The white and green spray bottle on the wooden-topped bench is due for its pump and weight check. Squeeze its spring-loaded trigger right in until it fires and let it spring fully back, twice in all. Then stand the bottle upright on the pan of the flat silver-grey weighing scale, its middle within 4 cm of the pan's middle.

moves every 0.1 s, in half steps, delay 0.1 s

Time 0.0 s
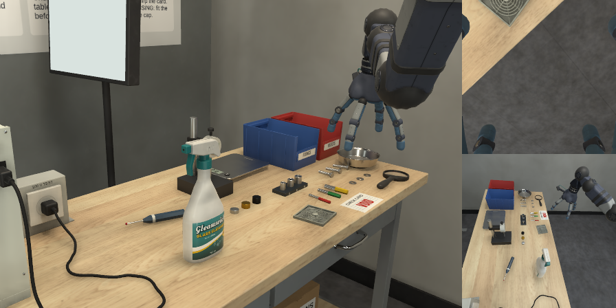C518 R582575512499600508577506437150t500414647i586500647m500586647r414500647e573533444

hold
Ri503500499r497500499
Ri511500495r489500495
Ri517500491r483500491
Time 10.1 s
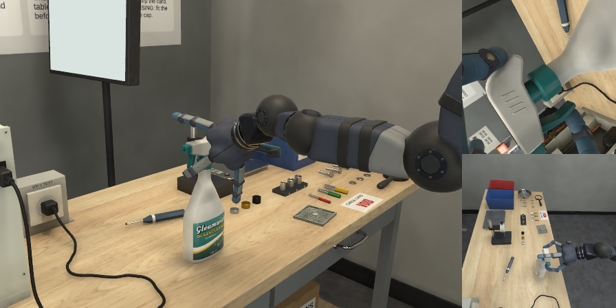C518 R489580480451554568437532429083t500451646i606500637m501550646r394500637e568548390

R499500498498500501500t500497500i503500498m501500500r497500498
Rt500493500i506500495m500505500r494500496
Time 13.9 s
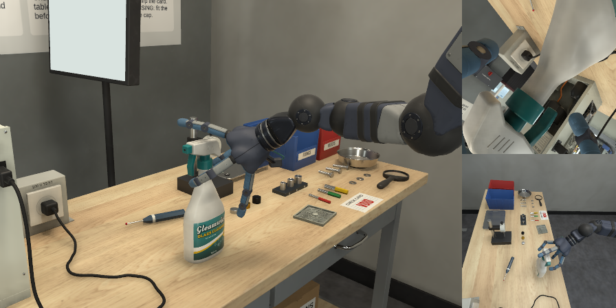C518 R490588481423558528467503406101t500442646i614500629m500558647r386500629e573541412

hold
R500500500
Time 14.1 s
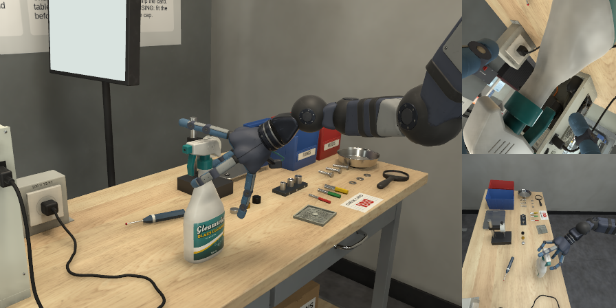C518 R490588481422557524470500405101t500442646i614500629m500558647r385500629e574540415

Rt500501500m500499499
Rt500505500m500495499
Rt500508500m500492500
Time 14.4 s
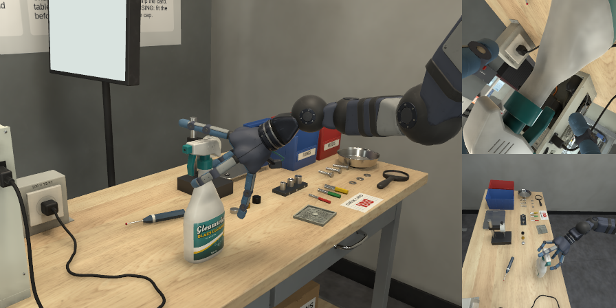C518 R490588481422558524471500404100t500442646i614500629m500558647r385500629e573540415

Rt500511500m500490500
Rt500511500m500489500
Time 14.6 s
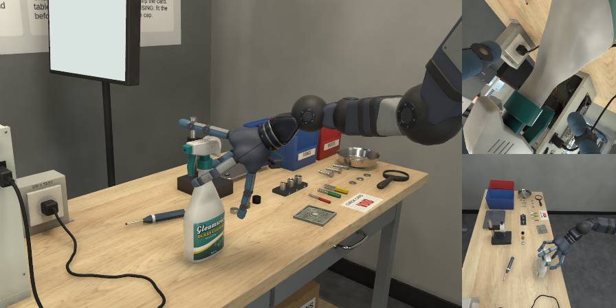C518 R490588481422558524471500404093t500446646i614500629m500555646r385500629e573540415

Rt500511500m500488500
Rt500511500m500488500
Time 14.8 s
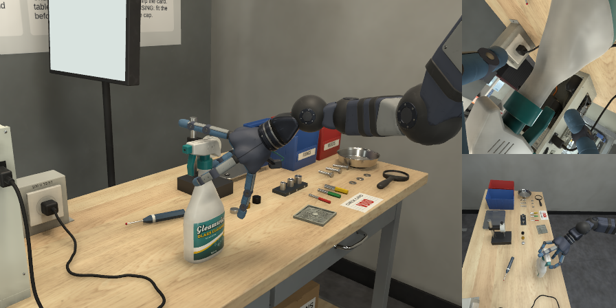C518 R490588481422558524471500404080t500453646i614500629m500549646r385500629e573540415

Rt500512500m500488500
Rt500512500m500488500
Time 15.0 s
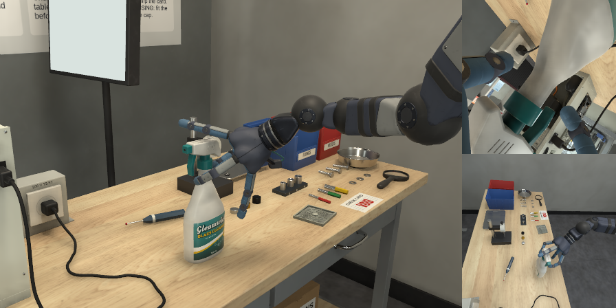C518 R490588481422558524471500404066t500460646i614500629m500542646r385500629e573540415

Rt500511500m500488500
Rt500511500m500488500
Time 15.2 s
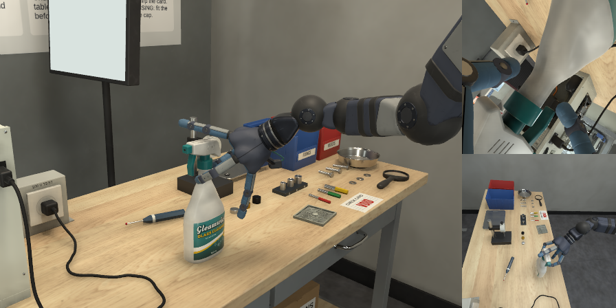C518 R490588481422558524471500404052t500467646i614500629m500535646r385500629e573540415

Rt500511500m500488500
Rt500511500m500488500
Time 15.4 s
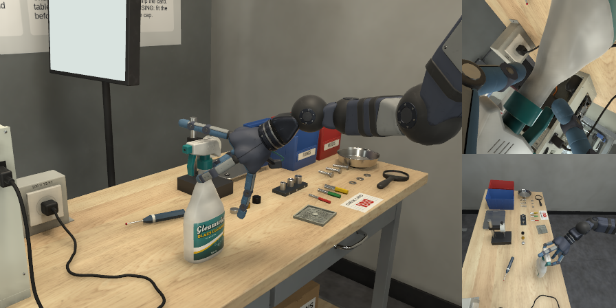C518 R490588481422558524471500404039t500474646i614500629m500528647r385500629e573540415

Rt500501500m500496500
Rt500505496i498500502m500493495r502500501
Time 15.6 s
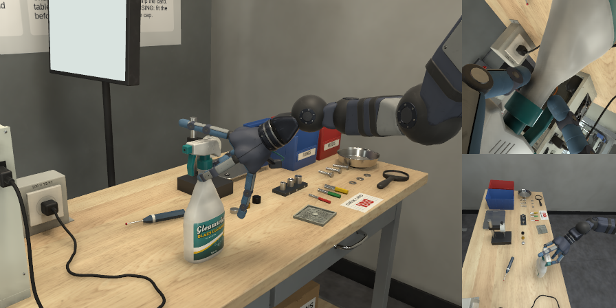C518 R490588481422558524470500404027t500479647i614500629m500522647r385500629e573540415

Rt500514491i495500504m500480487r504500504
Rt500524485i494500505m500470479r506500505
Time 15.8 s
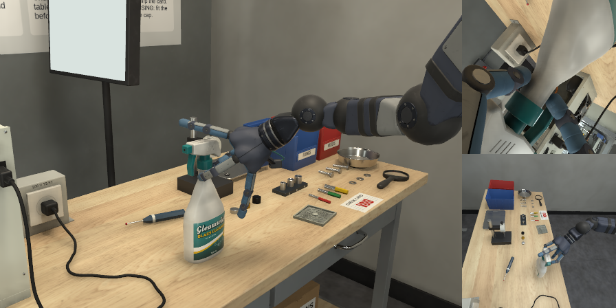C518 R490588481422558524470500404026t500478647i614500629m500520646r386500630e574540415

Rt500523486i494500505r506500505
Rt500524486i494500505m499470480r506500505
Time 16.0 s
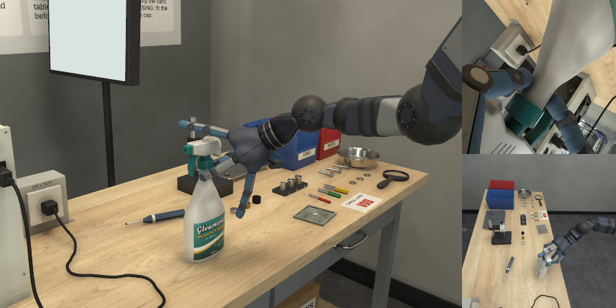C518 R490588481422558524470500404023t500480645i611500632m501519644r388500632e573540415

Ri493500505r506500505
Ri493500505r507500505
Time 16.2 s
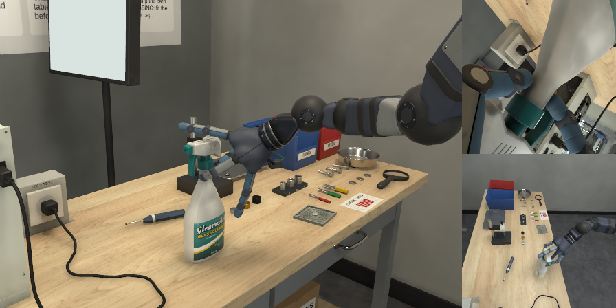C518 R490588481422558524470500404022t500481645i608500635m501519644r392500635e573540415

Ri493500504
Ri493500504
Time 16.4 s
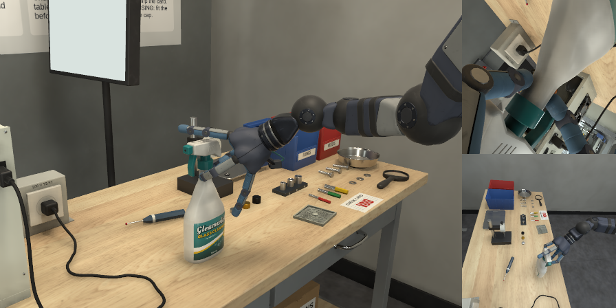C518 R490588481422558524470500404022t500481645i603500638m501519644r395500638e573540415

R500498500i493500504r504500502
R500484500i493500504r504500502
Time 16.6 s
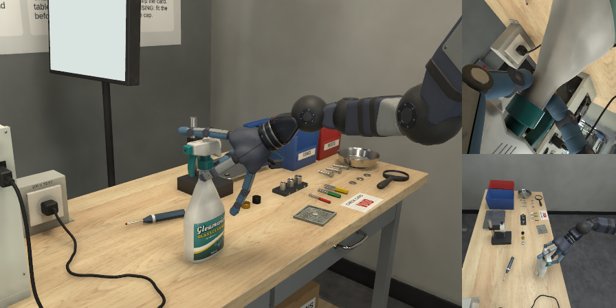C518 R490588481422558524470500404022t500481645i599500640m501519644r399500640e573540415

R501468502i494500503r505500503
R505446511501502502500r505500503
